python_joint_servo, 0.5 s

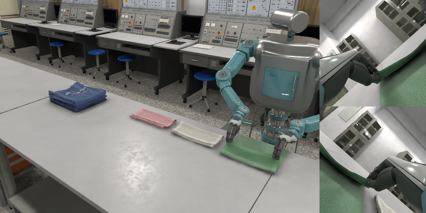R joints 68 14 -93 65 -30 -52 111, 702 -59 856, 70 5 -71, 71 5 70, 0, tips 16 35 125, 22 48 125, 5 46 125. L joints 47 26 -56 74 -41 -33 91, 702 169 857, 71 -5 -71, -70 5 -71, 0, tips 16 -33 125, 22 -49 125, 4 -46 125. Torso joints 286. Base. Camera 1854 376 1598, -72 -55 -42, -61 79 0
right.servo_j([1.189, 0.249, -1.632, 1.142, -0.516, -0.911, 1.934])
right.gripper.move(0.000)
right.move_thumb(0.016, 0.035, 0.125)
right.move_index(0.022, 0.048, 0.125)
right.move_middle(0.005, 0.046, 0.125)
left.servo_j([0.826, 0.447, -0.982, 1.289, -0.713, -0.570, 1.591])
left.gripper.move(0.000)
left.move_thumb(0.016, -0.033, 0.125)
left.move_index(0.022, -0.049, 0.125)
left.move_middle(0.004, -0.046, 0.125)
torso.move(0.286)
base.move(0.000, 0.000, 0.000)

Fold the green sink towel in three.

right.servo_j([1.146, 0.302, -1.654, 1.276, -0.560, -1.012, 1.943])
right.move_thumb(0.020, 0.071, 0.107)
right.move_index(0.018, 0.025, 0.112)
right.move_middle(0.005, 0.036, 0.119)
left.servo_j([0.726, 0.487, -0.963, 1.410, -0.790, -0.623, 1.619])
left.move_thumb(0.020, -0.068, 0.107)
left.move_index(0.017, -0.024, 0.112)
left.move_middle(0.006, -0.035, 0.118)
